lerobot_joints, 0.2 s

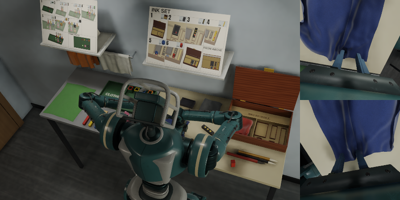R joints 71 13 -101 103 69 -80 3, 341 14 14, -1 1 -100, 100 -1 -1, 35. L joints 72 61 -103 121 70 -65 -26, 341 221 15, -1 -11 -99, -100 1 1, 36. Torso joints 429. Base. Camera -568 -419 1512, 56 36 -75, 39 -91 -15
{"right_j1.pos": 71.3, "right_j2.pos": 13.5, "right_j3.pos": -100.7, "right_j4.pos": 102.8, "right_j5.pos": 68.9, "right_j6.pos": -79.5, "right_j7.pos": 3.3, "right_grip.pos": 32, "left_j1.pos": 72.5, "left_j2.pos": 61.1, "left_j3.pos": -103.4, "left_j4.pos": 121.2, "left_j5.pos": 70.2, "left_j6.pos": -64.9, "left_j7.pos": -26.5, "left_grip.pos": 32, "t1.pos": 428.6, "forward.pos": 0.0, "left.pos": 0.0, "turn_left.pos": 0.0}

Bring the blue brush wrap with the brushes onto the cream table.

{"right_j1.pos": 71.2, "right_j2.pos": 13.5, "right_j3.pos": -100.7, "right_j4.pos": 102.3, "right_j5.pos": 69.0, "right_j6.pos": -79.3, "right_j7.pos": 2.8, "right_grip.pos": 32, "left_j1.pos": 72.5, "left_j2.pos": 60.9, "left_j3.pos": -103.3, "left_j4.pos": 121.0, "left_j5.pos": 70.1, "left_j6.pos": -64.8, "left_j7.pos": -26.5, "left_grip.pos": 32, "t1.pos": 428.5, "forward.pos": 0.1, "left.pos": 0.0, "turn_left.pos": 0.0}
